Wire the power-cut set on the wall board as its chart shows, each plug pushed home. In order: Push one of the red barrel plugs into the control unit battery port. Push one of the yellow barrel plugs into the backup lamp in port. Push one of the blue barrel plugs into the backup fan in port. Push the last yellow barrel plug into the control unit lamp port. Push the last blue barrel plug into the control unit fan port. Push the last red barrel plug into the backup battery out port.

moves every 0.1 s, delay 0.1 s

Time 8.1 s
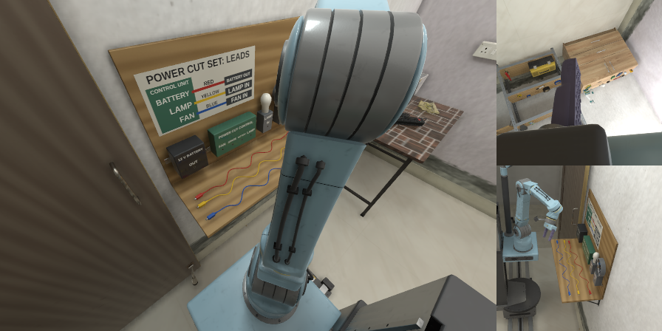C546 R569565375556583500547468582072e519519297 E461546

hold
B500496495
B500486483
B500474467
B501461453
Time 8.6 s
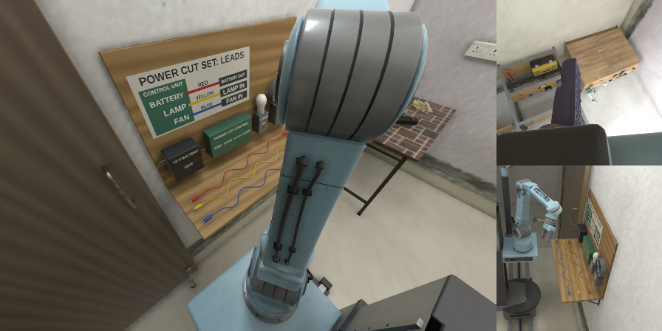C546 R569564375556583500547468582072e519519297 E461546

B503452442
B506446435
B508445432
B510447434
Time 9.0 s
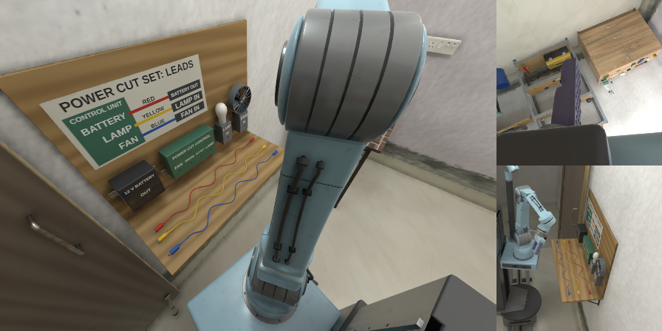C546 R569565375556583500547468582072e519519297 E461546

B512454441
B512464452
B509474465
B505486481
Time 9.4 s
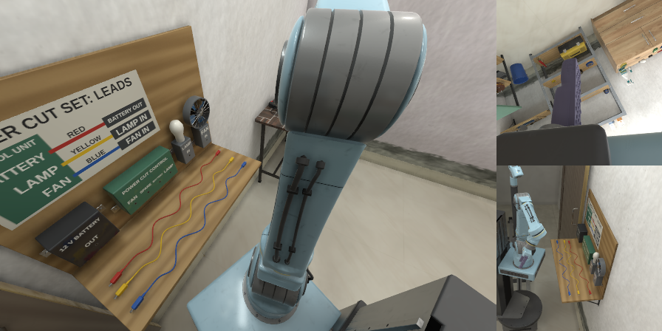C546 R569565375556583499548469582072e519519296 E461546

hold
hold
hold
hold
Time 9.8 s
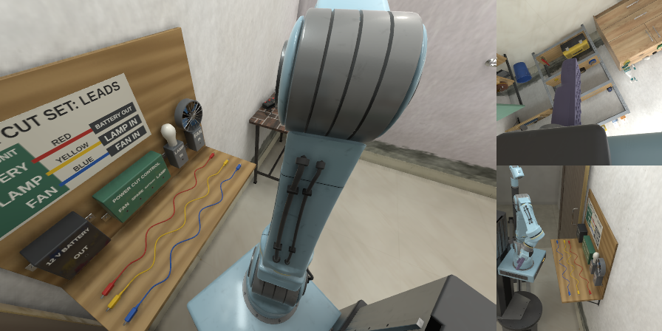C546 R569565375556583500547468582072e519519297 E461546

hold
hold
E502499
E518494
E547484
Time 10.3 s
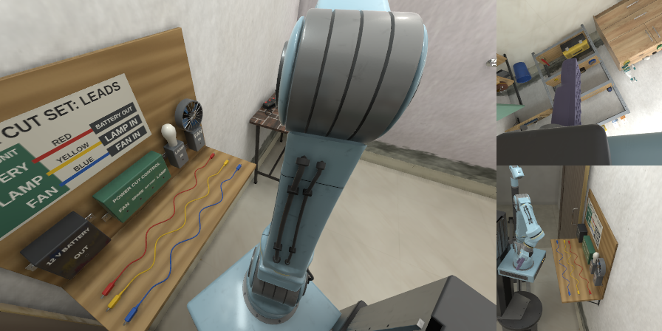C546 R571565374556583499549468581072e520519296 E462546

E581472
E606463
E615460
E607463
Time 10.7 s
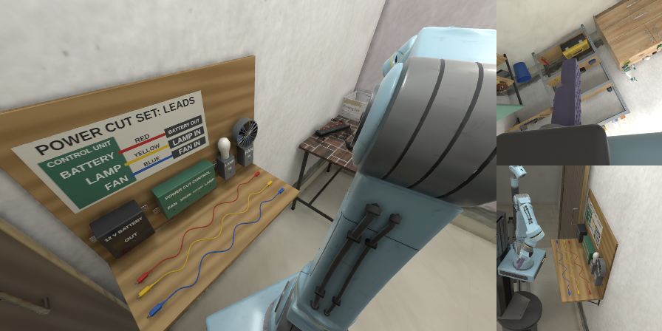C538 R621567334551583477577468556072e543521282 E485538

E581472
hold
hold
hold
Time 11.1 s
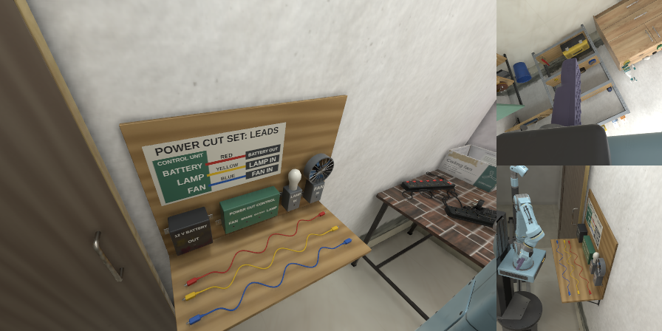C532 R644569296543583464589468533072e555523267 E500532

hold
hold
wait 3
R500501504501500500500
R500502511502500499500
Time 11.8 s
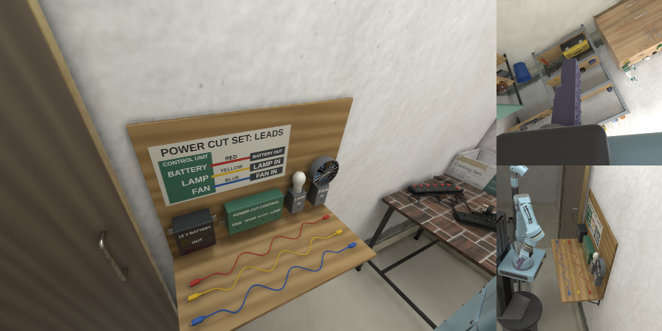C532 R644569296542583464589468532072e556523267 E501532

R499503519503500498500
R498504527505500497500
R496505535507501497500
R494507543509501497500
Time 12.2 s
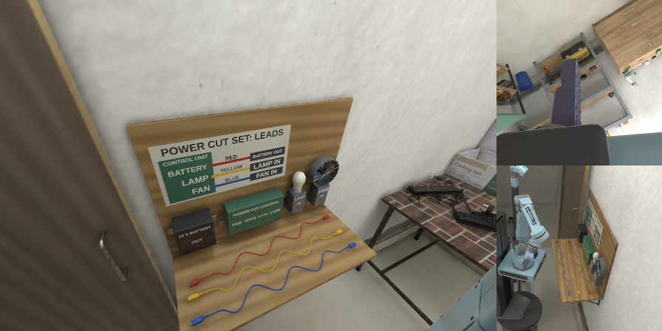C532 R643571307545584470588463529072e557524270 E501532

R492509549511501497500
R487510554513501498500
R483511558514502499500e511503512
R477511562515502500500e513504512
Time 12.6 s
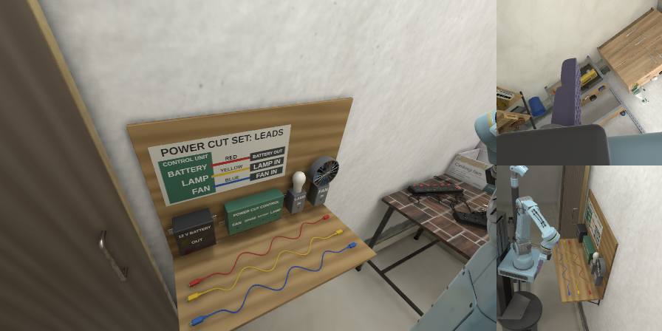C532 R637575331548587485587455519072e561525275 E501532

R473511562516503502500e512504513
R467511563517503504500e510505515
R463511561517504506500e509505515
R458510559517504507500e509505515
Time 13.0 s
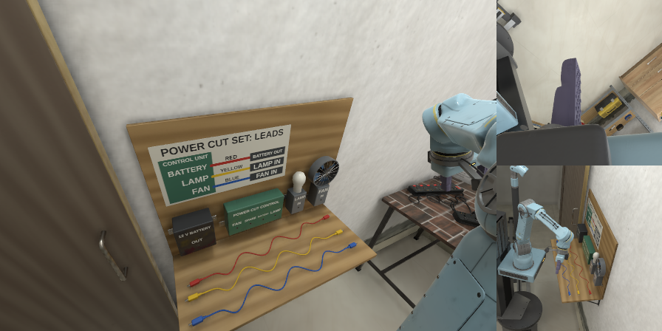C532 R623580358542591505591458504072e566527282 E501532

R456508554517505509500e508505514
R453507550516505510500e507505514
R452505545514505511500e507505514
R454503539512505512500e507505512
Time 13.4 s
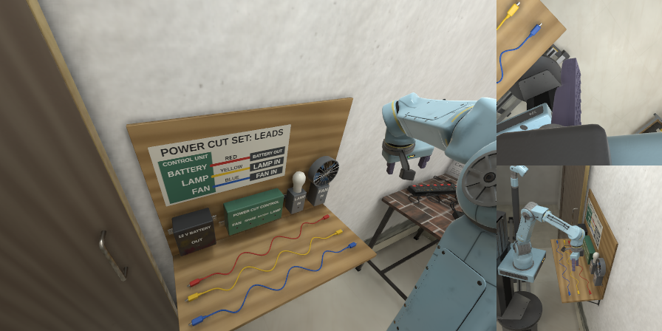C532 R602583380530593523595472488072e569529288 E501532

R458501532511504512500e506505511
R461500527509504511500e505504509
R465499521507504510500e504504508
R472499517506503509500e503503507
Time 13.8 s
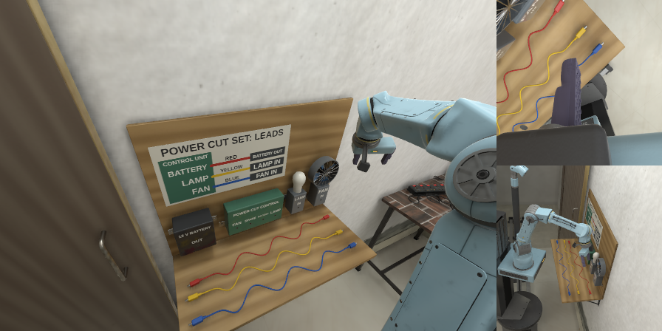C532 R584583392516593534597491479072e572531293 E501532

R479499512504502507500e502502505
R485499508503501505500e502502503
R492500504
R498500501
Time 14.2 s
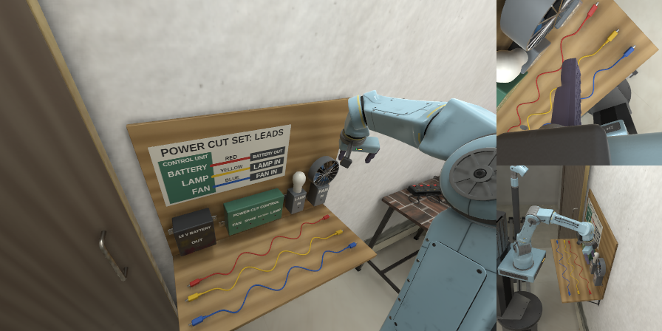C532 R577583396510592538597500476072e572532294 E501532

hold
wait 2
R500503500
R500507500e500507500
R500512500e500513500
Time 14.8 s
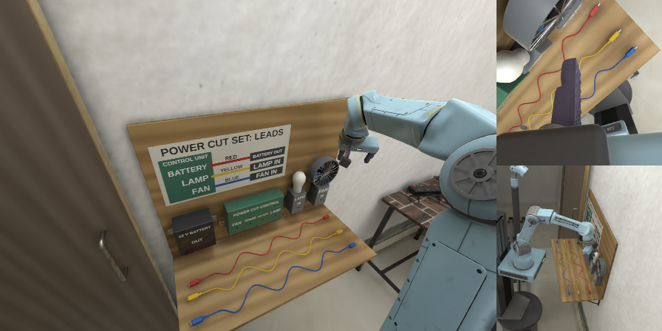C532 R577583396510592538597500477072e572533294 E501532

R500515500e500517500
R500518500e500519500
R500523500e500521500
R500527500e501521500
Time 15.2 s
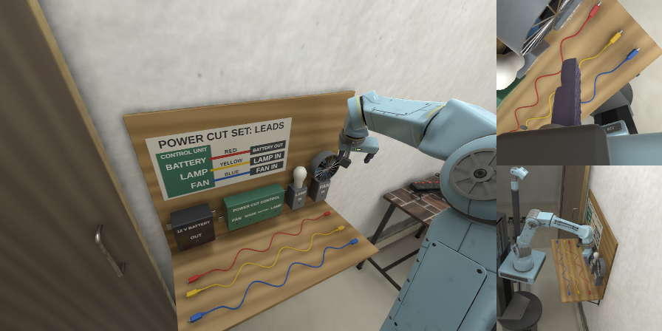C532 R577583396509592538597500477072e572533294 E501532

R500523500e501520500
R500519500e500520500
R500521500e500521500
R500522500e500521500
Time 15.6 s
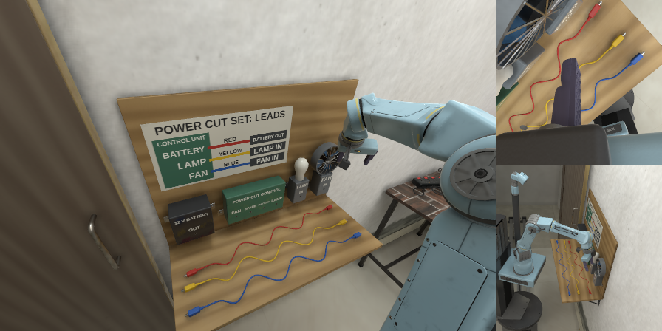C532 R577584396509592538597500477072e573533295 E501532

R500520500e500521500
R500519500e499520500
R500519500e499520500
R500520500e500520500
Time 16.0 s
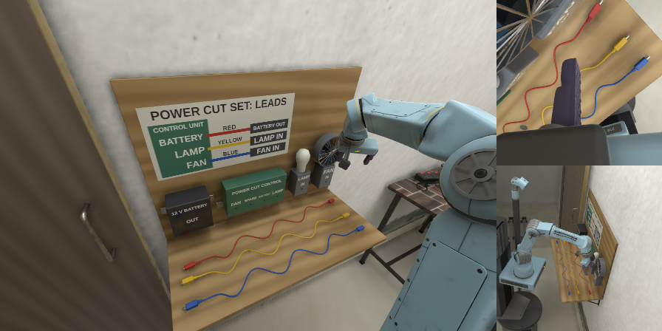C532 R577585396510592538597500477072e572533295 E501532

R500521500e500521500
R500522500e500521500
R500520500e500521500
R500520500e500521500
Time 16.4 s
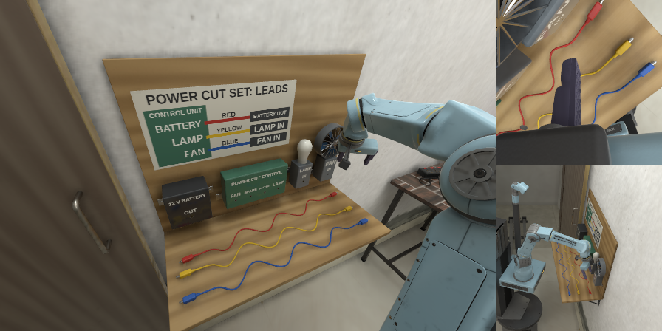C532 R577585396509592538597500477072e572533295 E501532

R500521500e500521500
R500522500e500521500
R500520500e500520500
R500520500e500520500
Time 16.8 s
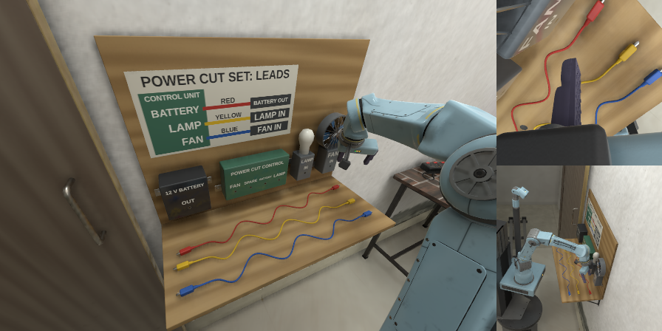C532 R577585396510592538597500477072e572533295 E501532

R500519500e500520500
R500520500e500520500
R500520500e500521500
R500520500e500521500
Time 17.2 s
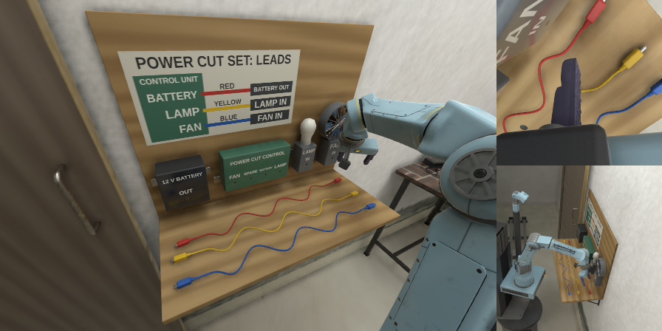C532 R577585396510592538597500477072e572533295 E501532

R500520500e500521500
R500521500e500521500
R500520500e500521500
R500517500e500521500
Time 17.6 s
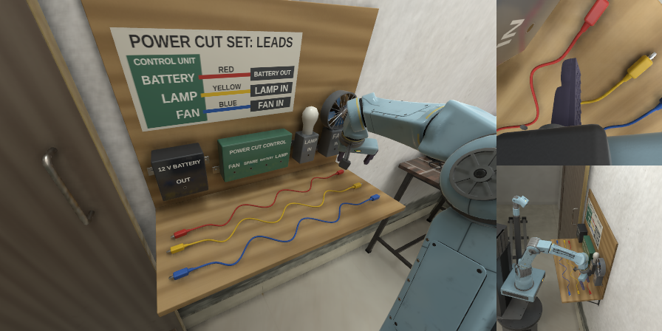C532 R577584396509592538597500477072e572533295 E501532

R500512500e499517500
R500508500e499510500
Re500504500
hold
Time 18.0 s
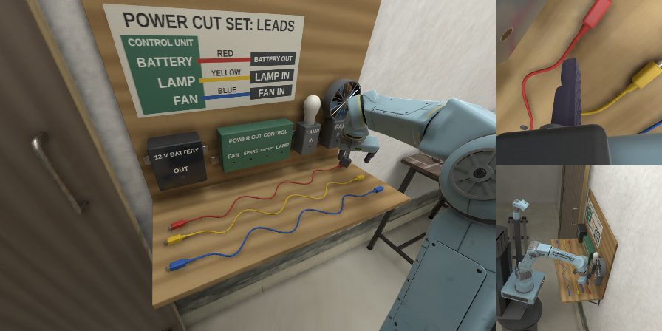C532 R577583396510592538597500477072e572532294 E501532

hold
R501504504503504499460
R502508508507508498500
R503512512510511497500
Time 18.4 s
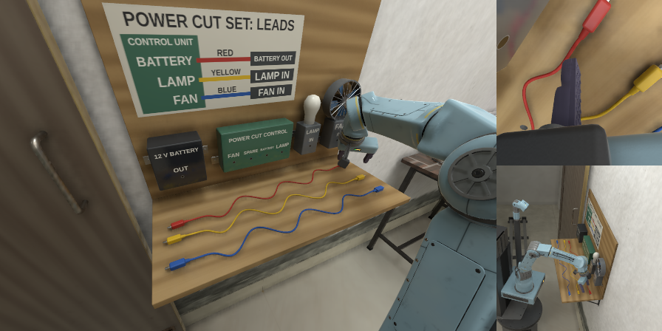C532 R577584398513590542596500471059e571532294 E501532

R505513513511513496500
R504514513509510496500
R504514512507507497500
R505514510504504499500
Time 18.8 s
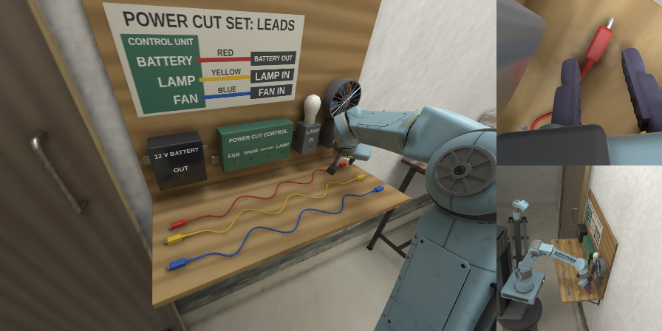C532 R579590403525583551590500457032e568532297 E501532

R503512507
R503507504
hold
R500500500
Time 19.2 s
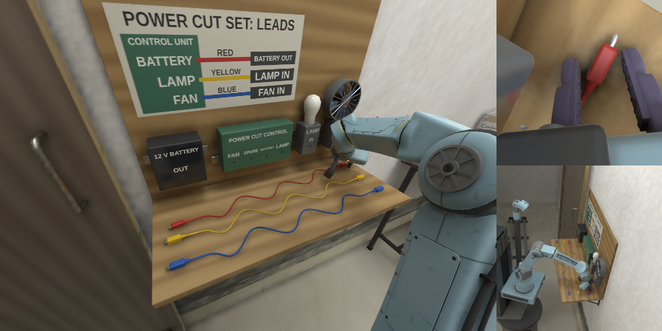C532 R580594405525582552590500456032e569533299 E501532

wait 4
R499500500
hold
hold
hold
R500500500500500500468
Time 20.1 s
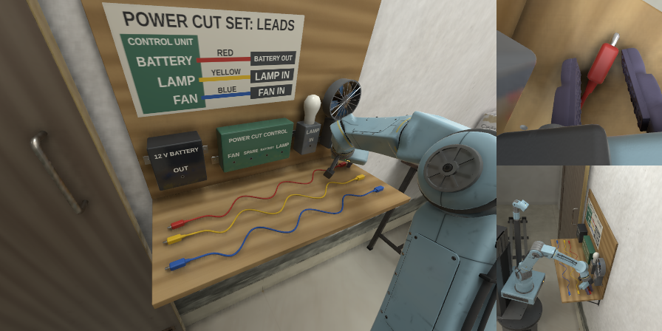C532 R580594405525582552590500456032e569533299 E501532

hold
hold
hold
hold
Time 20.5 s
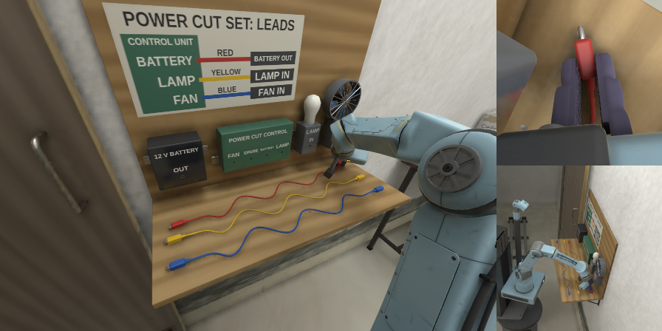C532 R580594405525582552590500456012e569533299 E501532

hold
hold
hold
R498489494
R494477488500499500500
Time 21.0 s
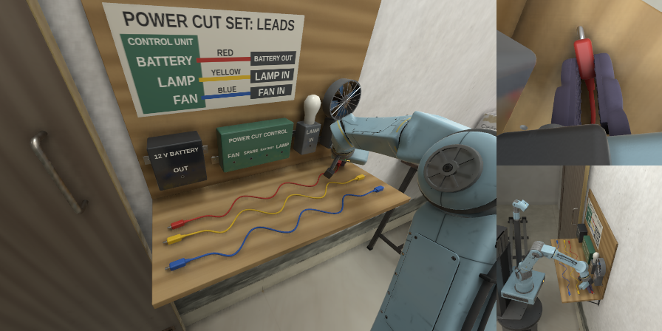C532 R580592404525582551590500456012e568532298 E501532

R482472480500494500500
R468476475500488500500
R456481471500484500500
R451488472499482500500
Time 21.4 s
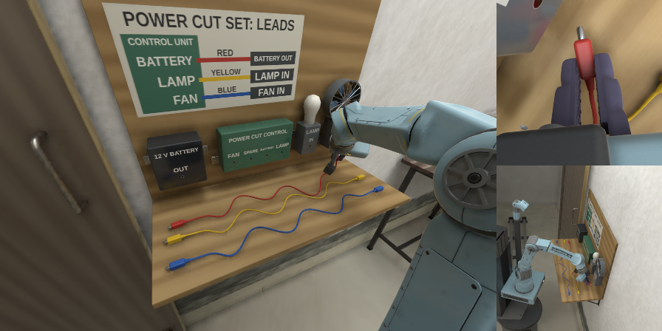C532 R567581394517582555596500470012e561527285 E501532

R449491472500481500500
R447491470500480500500
R447491470499480500500
R448491471499480500500
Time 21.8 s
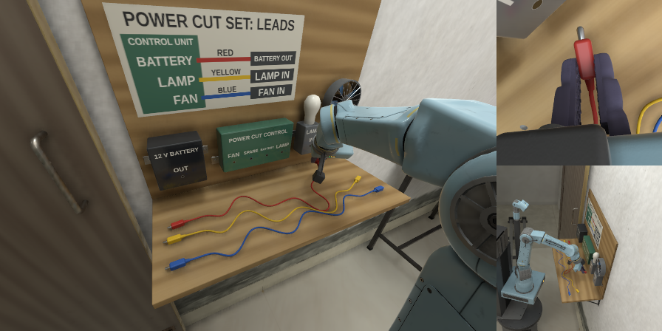C532 R544577380501582557600500499012e546523270 E501532

R447491470500480501500e459500470
R448490470500481501500e465502471
R452491473500482500500e476503475
R456492476500483500500
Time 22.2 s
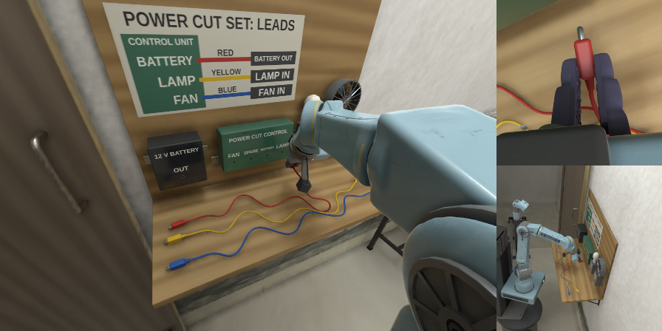C532 R522573367484582555596500528012e531524258 E501532

R468496489500489501500
R479500501500494501500
R491502505499497500500
hold
